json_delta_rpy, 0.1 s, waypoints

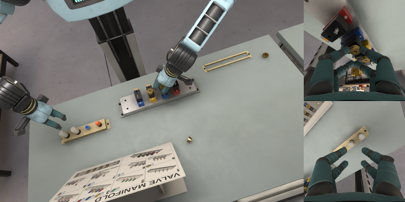R 414 -299 170, 0 0 -100, -61 -79 0, 33, tips 18 -24 131, 19 25 131, -19 25 131, -19 -24 131. L 379 128 119, -26 -34 -91, 80 -61 0, 19, tips 19 18 130, 19 -17 130, -19 -7 127, -19 7 127. Base. Camera 765 67 763, -45 1 -89, 29 95 -14

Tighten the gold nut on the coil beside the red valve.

{"right": {"position": {"x": -0.9, "y": -1.2, "z": 0.0}, "rotation": {"roll": 0.2, "pitch": -0.3, "yaw": 0.8}, "index": {"index_x": 0.0, "index_y": -0.8, "index_z": 0.3}, "middle": {"middle_x": 0.0, "middle_y": -0.1, "middle_z": 0.1}, "ring": {"ring_x": 0.0, "ring_y": 0.1, "ring_z": -0.1}}, "left": {"position": {"x": -8.0, "y": 7.3, "z": 0.6}, "rotation": {"roll": -0.2, "pitch": 0.2, "yaw": -47.2}, "grip": 0.03, "thumb": {"thumb_x": -0.3, "thumb_y": -10.1, "thumb_z": -3.2}, "index": {"index_x": 0.0, "index_y": 13.0, "index_z": -4.9}, "middle": {"middle_x": 0.0, "middle_y": 2.8, "middle_z": -1.0}, "ring": {"ring_x": 0.0, "ring_y": -2.6, "ring_z": -1.1}}, "base": {"forward": -0.8, "left": -0.7, "turn_left": 0.0}}
